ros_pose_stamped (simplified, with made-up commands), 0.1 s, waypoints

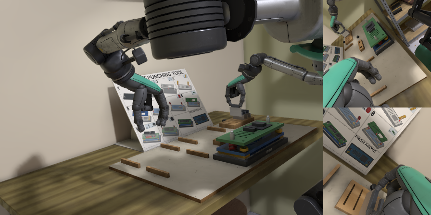R 596 -356 915, 4 0 -100, 100 -1 4, 22, tips 15 22 124, 15 73 125, 6 45 63, -10 43 56, -22 42 51. L 407 312 1001, -1 0 -100, 0 100 0, 48, tips 15 -15 124, 23 -78 125, 7 -78 126, -10 -40 66, -21 -39 59. Base. Camera -152 800 1178, 71 -67 -18, -70 -71 -9
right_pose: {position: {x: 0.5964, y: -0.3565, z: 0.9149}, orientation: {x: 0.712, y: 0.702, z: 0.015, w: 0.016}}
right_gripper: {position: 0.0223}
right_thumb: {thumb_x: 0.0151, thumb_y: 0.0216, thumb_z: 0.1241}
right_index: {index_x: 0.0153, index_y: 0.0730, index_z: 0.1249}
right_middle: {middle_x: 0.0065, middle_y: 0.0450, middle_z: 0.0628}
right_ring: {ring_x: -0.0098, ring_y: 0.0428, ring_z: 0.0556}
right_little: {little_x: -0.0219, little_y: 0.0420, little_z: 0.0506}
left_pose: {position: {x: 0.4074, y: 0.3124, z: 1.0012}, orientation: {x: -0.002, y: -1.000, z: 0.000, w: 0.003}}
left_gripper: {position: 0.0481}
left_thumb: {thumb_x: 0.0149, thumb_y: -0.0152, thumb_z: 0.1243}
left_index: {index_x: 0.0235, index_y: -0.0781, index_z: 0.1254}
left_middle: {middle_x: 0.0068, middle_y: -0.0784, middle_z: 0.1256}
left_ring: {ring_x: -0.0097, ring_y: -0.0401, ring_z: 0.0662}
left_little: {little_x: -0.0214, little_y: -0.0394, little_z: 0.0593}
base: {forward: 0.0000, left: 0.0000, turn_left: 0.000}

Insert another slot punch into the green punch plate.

right_pose: {position: {x: 0.5489, y: -0.2965, z: 0.9303}, orientation: {x: 0.712, y: 0.702, z: 0.014, w: 0.013}}
right_gripper: {position: 0.0081}
right_thumb: {thumb_x: 0.0160, thumb_y: 0.0354, thumb_z: 0.1211}
right_index: {index_x: 0.0169, index_y: 0.0589, index_z: 0.1220}
right_ring: {ring_x: -0.0099, ring_y: 0.0429, ring_z: 0.0556}
right_little: {little_x: -0.0214, little_y: 0.0415, little_z: 0.0509}
left_pose: {position: {x: 0.4072, y: 0.3126, z: 1.0012}, orientation: {x: -0.002, y: -1.000, z: 0.000, w: 0.003}}
left_gripper: {position: 0.0489}
left_thumb: {thumb_x: 0.0148, thumb_y: -0.0155, thumb_z: 0.1243}
left_index: {index_x: 0.0235, index_y: -0.0785, index_z: 0.1254}
left_middle: {middle_x: 0.0068, middle_y: -0.0786, middle_z: 0.1254}
left_ring: {ring_x: -0.0098, ring_y: -0.0403, ring_z: 0.0656}
left_little: {little_x: -0.0216, little_y: -0.0395, little_z: 0.0594}
base: {forward: -0.0003, left: 0.0001, turn_left: 0.000}
